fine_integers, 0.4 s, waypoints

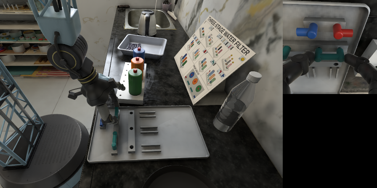R 570 -231 55, 34 3 -94, 5 100 5, 53, tips 0 -40 175, 30 116 164, 0 37 178, -30 115 165. Base. Camera 618 -618 516, 9 72 -69, 99 -10 3
57029,-23064,5548,819,27895,509,5320,0,-3993,17548,3034,11582,16373,0,3657,17766,-3034,11497,16452,0,0,0

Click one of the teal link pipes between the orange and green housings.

55950,-20828,9429,1027,27906,519,3870,0,-2737,17382,3034,10304,17227,0,1763,17371,-3034,10262,17279,29,1,0
